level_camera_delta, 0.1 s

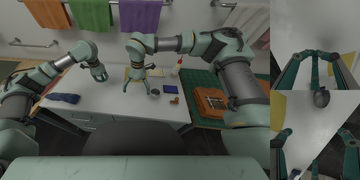R 13 404 343, 1 100 0, -12 0 -99, 137, tips 0 -76 147, 66 38 147, -66 38 147. L -218 445 438, 1 99 17, -36 -15 92, 0, tips 0 8 146, 7 -4 147, -7 -4 147. Base. Head 0 52. Camera 973, 0 79 62, 100 0 0

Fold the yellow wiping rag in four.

R507500513500501500481t500510500i491495500m510495500 L511500506499501500526t500517500i513492500m488493500 B500500500
